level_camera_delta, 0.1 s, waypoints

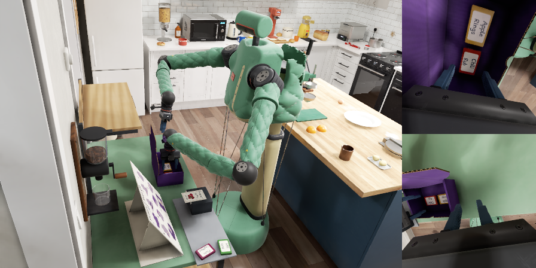R -181 1014 1742, -14 96 -26, -31 21 93, 35. L -111 1113 1487, -1 100 -1, 96 1 27, 63. Base. Camera 1194, 3 51 86, 100 -6 0

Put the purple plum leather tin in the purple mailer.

R500500500501500500500 L533452445491493502507 B500500500
